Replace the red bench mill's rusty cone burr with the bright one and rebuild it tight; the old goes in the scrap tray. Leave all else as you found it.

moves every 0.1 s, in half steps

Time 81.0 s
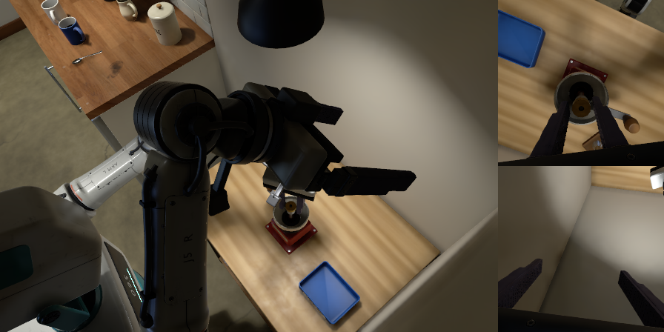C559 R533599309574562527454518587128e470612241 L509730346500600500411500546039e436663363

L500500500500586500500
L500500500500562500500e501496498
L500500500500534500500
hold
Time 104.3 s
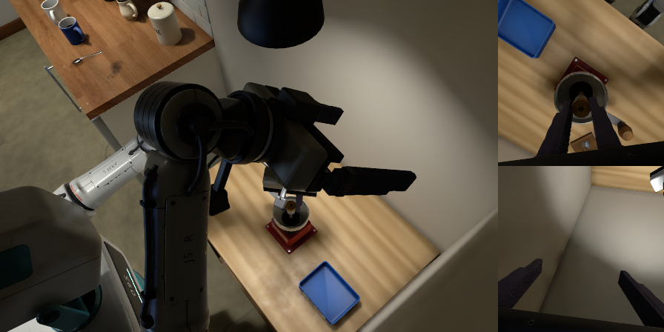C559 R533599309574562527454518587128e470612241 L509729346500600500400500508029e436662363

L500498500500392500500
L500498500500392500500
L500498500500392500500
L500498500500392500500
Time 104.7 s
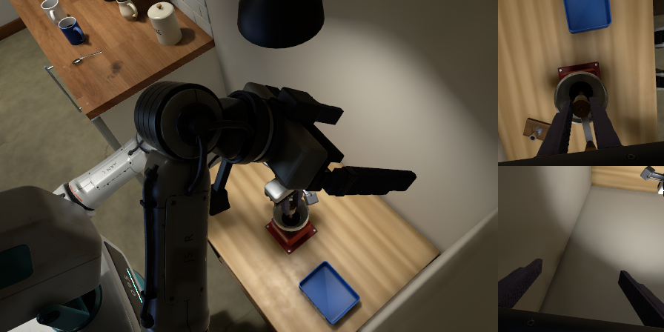C559 R533599309574562527454518587128e470612241 L509729347500600500427500432029e436661362

L500498500500392500500e497486495
L500498500500392500500
L500496500500392500500
L498496499500392500500
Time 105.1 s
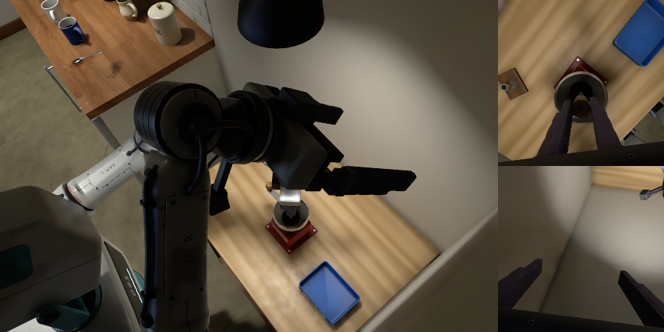C559 R533599309574562527454518587128e470612241 L509729347500600500500500400029e436658361

L498496499500392500500
L498496499500392500500
L499496497500392500500e499484491
L499496497500392500500
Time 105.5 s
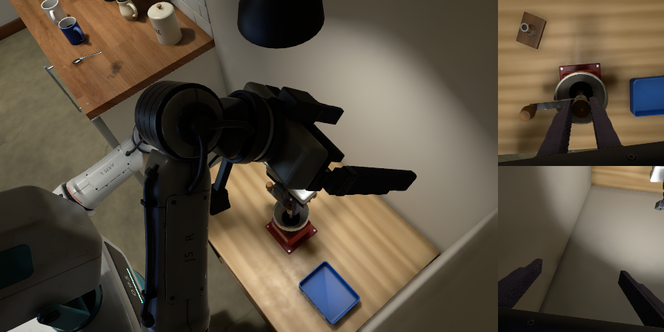C559 R533599309574562527454518587128e470612241 L509729347500600500573500432029e435656360

L499496497500392500500
L501496498500394500500
L500496500500400500500
L500500500500438500500
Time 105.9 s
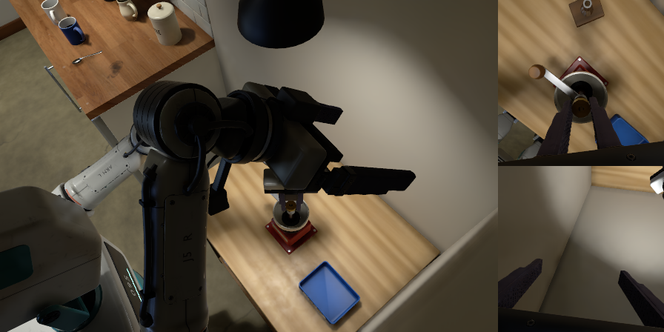C559 R532599309574562527454518587128e470612241 L509729347500600500600500505029e435653359

L500500500500478500500
hold
hold
L500480500
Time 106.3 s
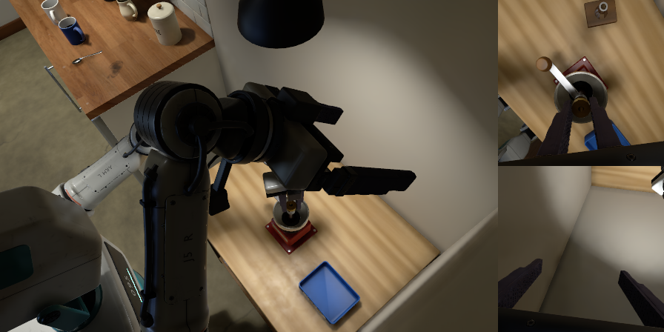C559 R533599309574562527454518587128e470612241 L509729347500600500599500515029e435653359

L497462497500504500500
L480464491500516500500
L459478483500528500500
L444496478500534500500
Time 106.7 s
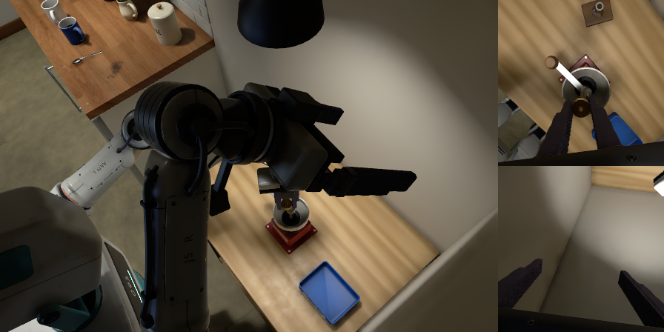C559 R533599309574562527454518587128e470612241 L505722345500600500600500504029e431648361

L437512474499536502500e460474533
L435526473499536502500
L437534474499534502500
L441542475497534501500
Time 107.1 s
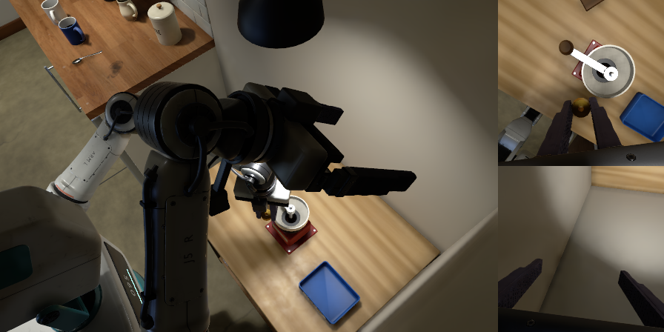C559 R533599309574562527454518587128e470612241 L491727339500600501597500476029e423644368

L445548476498536499500
L450554480500536500500
L455556482499534502500
L461560483499534502500
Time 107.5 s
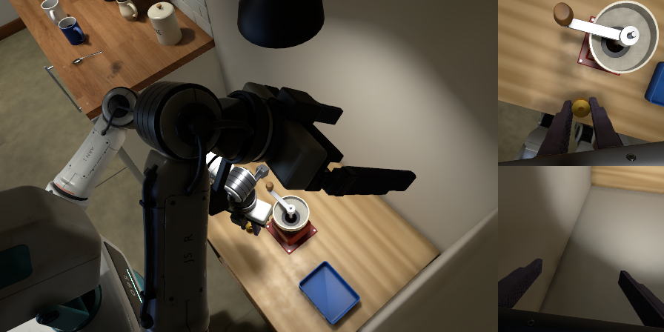C559 R532599309574562527454518587128e470612241 L479739334500600500587500451029e420647374

L465566485500534500500
L470568488500536500500
L476572490500536500500
L483572493500534500500e514532502
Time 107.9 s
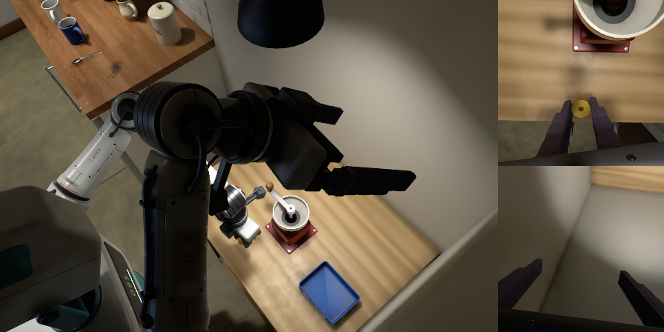C559 R532599309574562527454518587128e470612241 L473754331500600500571500429029e422654376

L487570494500534500500e518532497
L493560496500534500500
L496550499500532500500
L500538500500520500500
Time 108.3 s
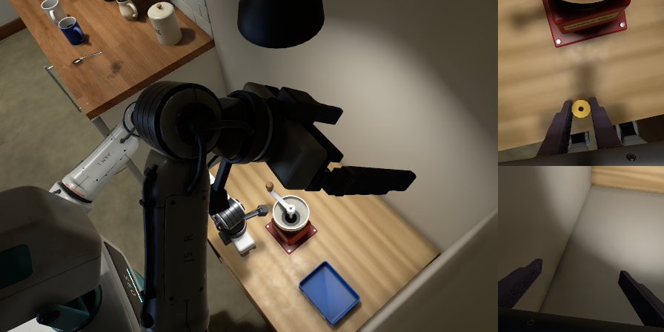C559 R533599309574562527454518587128e470612241 L471768331500600500550500413029e425661375

L500528500
L500514500
hold
hold
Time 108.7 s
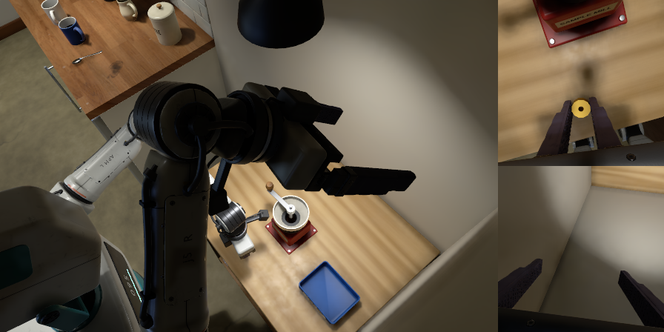C559 R533599309574562527454518587128e470612241 L471771331500600500548500412029e426663375

hold
L500502500500500500515
hold
hold
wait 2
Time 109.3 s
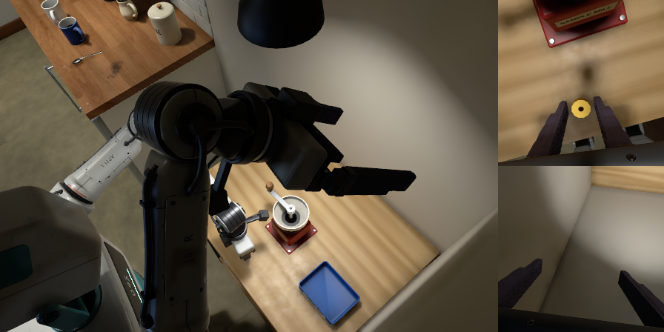C559 R533599309574562527454518587128e470612241 L471772331500600500548500412044e426663375

hold
L500488500
L502466501
L505450504500508500500
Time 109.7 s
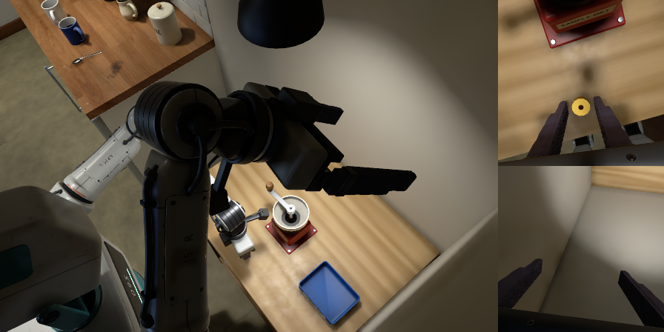C559 R533599309574562527454518587128e470612241 L471768331500600500548500412044e425662375

L511442506500524500500
L520436509500534500500
L528430511500534500500
L532428512500534500500
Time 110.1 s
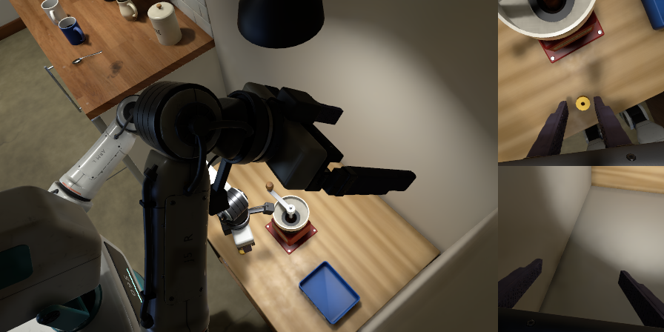C559 R533599309574562527454518587128e470612241 L475754332500600500527500404044e422656376

L533428515500536500500
L535430515500536500500
L539430517500536500500
L541432517500536500500e507480483
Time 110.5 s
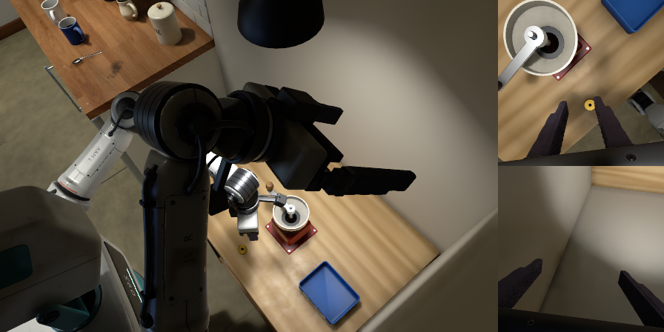C559 R533599309574562527454518587128e470612241 L483738336500600500500500400044e422653375

L541432517500536500500
L543434518502536501500
L545438518500536500500
L552442521500536500500
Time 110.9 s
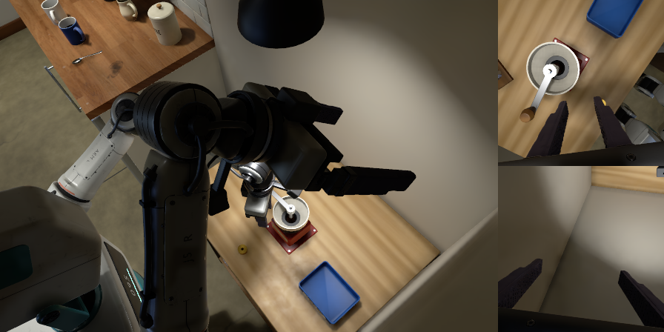C559 R533599309574562527454518587128e470612241 L493723340500600500473500404044e424650371

L557450525500536500500
L560476523500536500500
L555512524503536499500
L544546520503536499500
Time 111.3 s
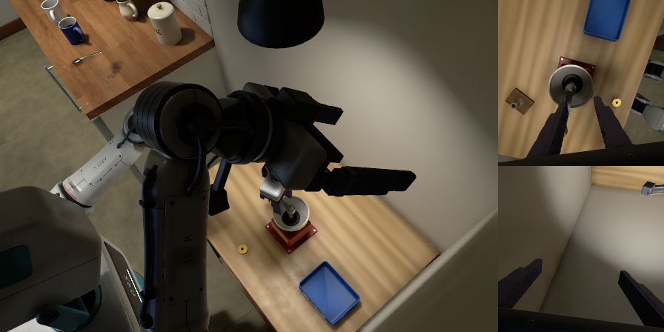C559 R533599309574562527454518587128e470612241 L505718345499600500448499415044e433653363

L529568514501536498500
L515570507501536498500
L506560502501536498500
L502540501501528498500
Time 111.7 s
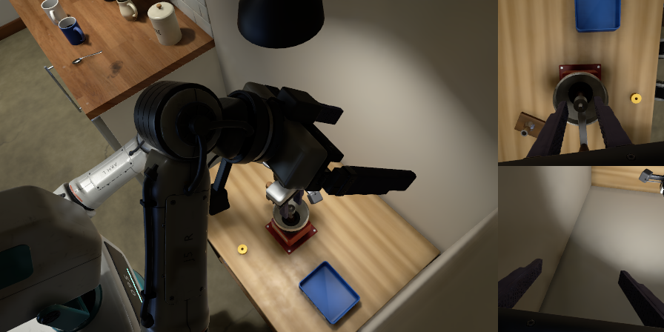C559 R533599309574562527454518587128e470612241 L509733346500600500426500433044e436662363

L500518500
hold
hold
L500500500500500500460
L500500500500500500460
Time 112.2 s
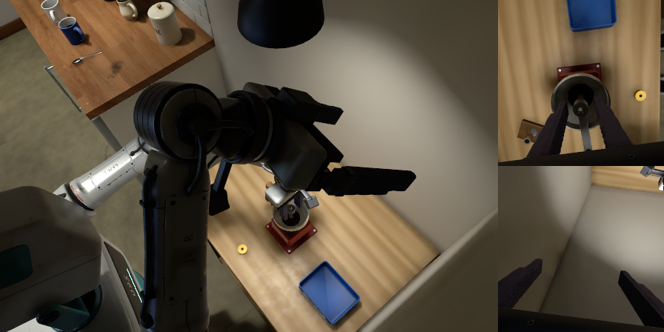C559 R533599309574562527454518587128e470612241 L509735346500600500423500437044e436663363

L500500500500500500460
hold
L500500500500500500477
hold
hold
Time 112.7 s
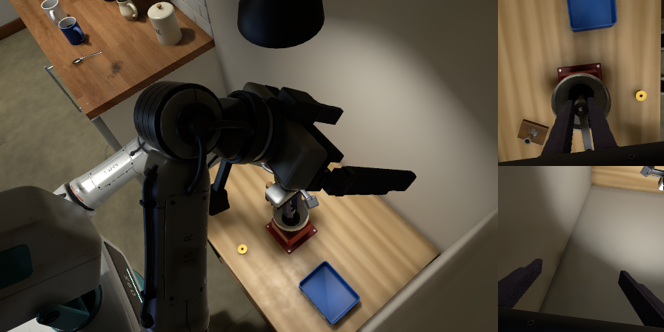C559 R533599309574562527454518587128e470612241 L509735346500600500423500437022e436663363

hold
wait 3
L500478500
L500454500
L500434500
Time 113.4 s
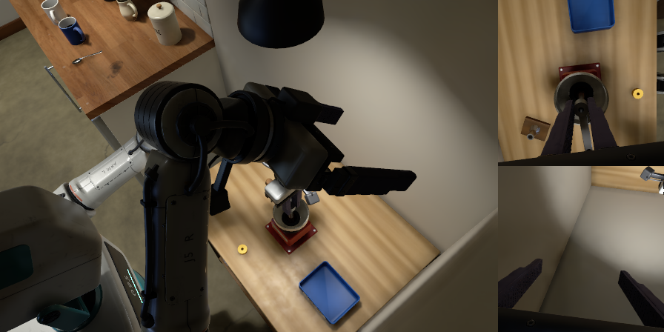C559 R533599309574562527454518587128e470612241 L509728347501600500423500437022e436661363

L493428502
L470444509
L442474517
L430514522e443486561
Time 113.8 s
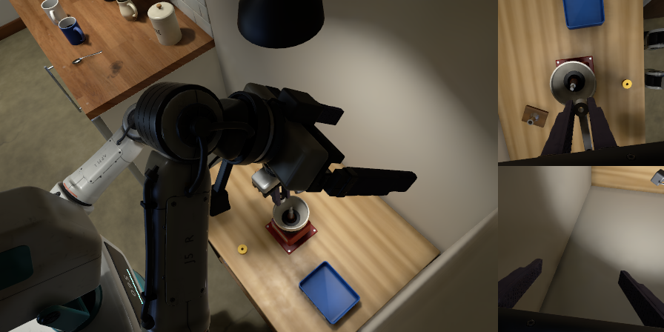C559 R533599309574562527454518587128e470612241 L501719349501600500423501437022e430654368

L430546522e446502558
L435566519e452516552
L441574519e461524544
L449578515e468528536
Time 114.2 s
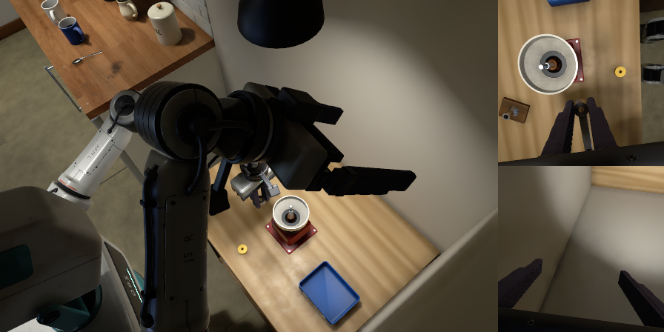C559 R533599309574562527454518587128e470612241 L487734354501600500423501437022e418657380

L456582513e474530529
L463588511
L472588508
L482588505
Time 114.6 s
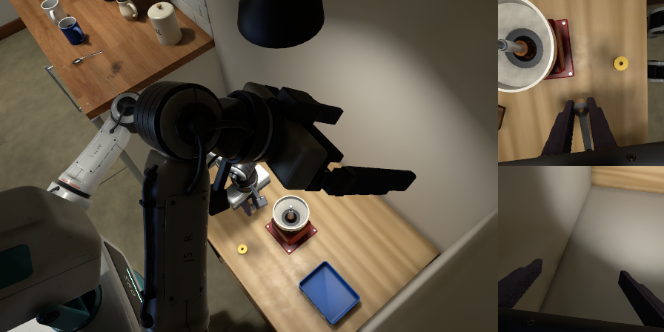C559 R533599309574562527454518587128e470612241 L480754356500600500423500437022e414664385

L491584503
L495574503
L497562501
L500544500
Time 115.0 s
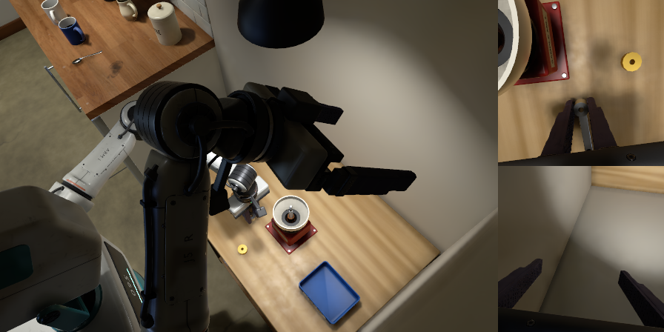C559 R533599309574562527454518587128e470612241 L479769356500600500423500437022e415673386

L500528500
L500514500
L500504500
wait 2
L500500500498500499520
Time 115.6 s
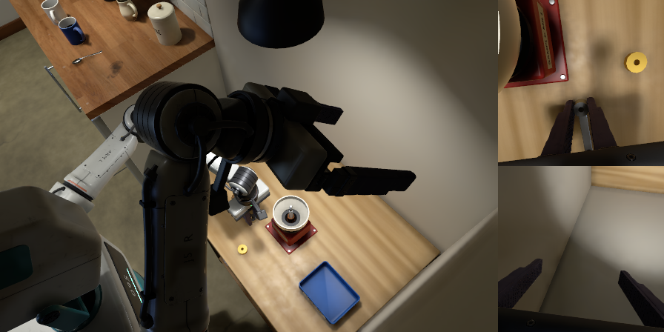C559 R533599309574562527454518587128e470612241 L479772356500600501423500437022e416675385

hold
hold
L500502500500500500500
hold
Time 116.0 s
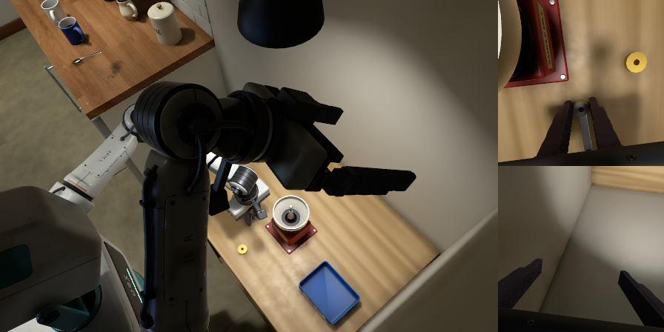C559 R533599309574562527454518587128e470612241 L479772356500600500423500437039e416675385

hold
L500488500
L500470500
L503450499500500500540e496466499
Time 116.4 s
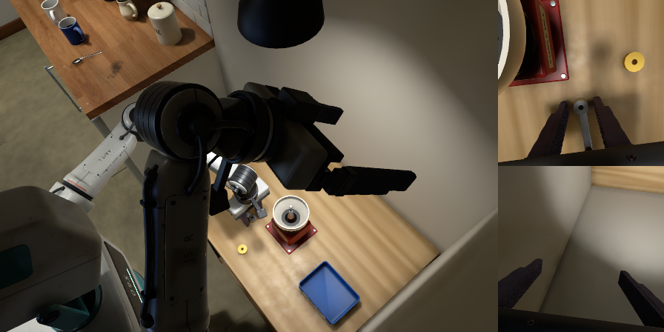C559 R533599309574562527454518587128e470612241 L479769356500600500423500437042e415674386

L505432497500500500540
L511418497500500500540
L518408495500500500540
L523402493499500502521
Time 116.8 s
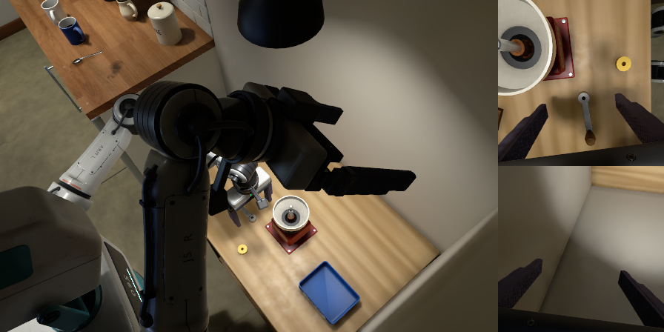C559 R532599309574562527454518587128e470612241 L481751355501600500423501437122e414664385

L528402490
L535404490500500500500
L537406489
L542408486
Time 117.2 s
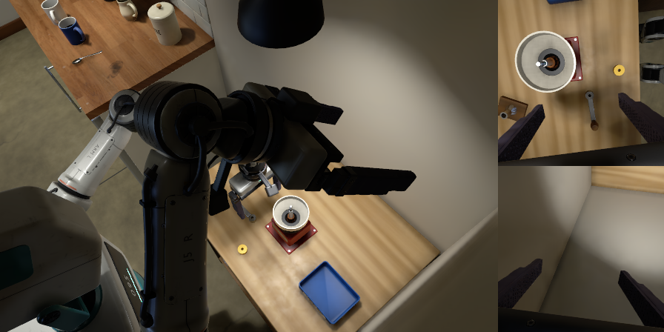C559 R533599309574562526454518587128e470612241 L488730353500600500423500437123e418656380

L547412485
L556428482
L570452478
L567498480
